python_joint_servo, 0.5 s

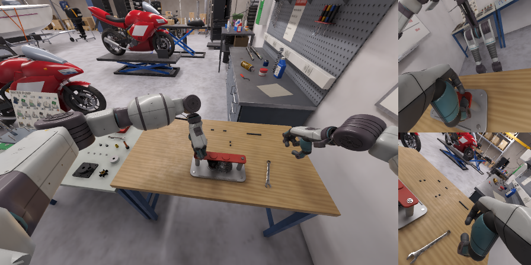R joints 74 81 -70 123 60 -52 34, 593 -364 180, 0 -1 -100, 96 26 0, 13, tips 24 34 133, 26 82 136, 8 54 93. L joints 85 37 -82 97 111 -87 -90, 565 69 115, 0 0 -100, 84 55 0, 5, tips 24 -40 133, 27 -77 136, 8 -54 93. Torso joints 531. Base. Camera 156 10 671, 71 9 -70, 12 -99 0
right.servo_j([1.294, 1.407, -1.222, 2.139, 1.046, -0.903, 0.596])
right.gripper.move(0.013)
right.move_thumb(0.024, 0.034, 0.133)
right.move_index(0.026, 0.082, 0.136)
right.move_middle(0.008, 0.054, 0.093)
left.servo_j([1.481, 0.651, -1.434, 1.684, 1.931, -1.510, -1.579])
left.gripper.move(0.005)
left.move_thumb(0.024, -0.040, 0.133)
left.move_index(0.027, -0.077, 0.136)
left.move_middle(0.008, -0.054, 0.093)
torso.move(0.531)
base.move(0.000, 0.000, 0.000)

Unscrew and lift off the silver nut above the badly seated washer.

right.gripper.move(0.014)
right.move_index(0.026, 0.082, 0.135)
left.servo_j([1.481, 0.645, -1.435, 1.678, 1.929, -1.512, -1.576])
left.gripper.move(0.006)
left.move_thumb(0.025, -0.039, 0.133)
left.move_index(0.026, -0.077, 0.136)
left.move_middle(0.008, -0.054, 0.092)
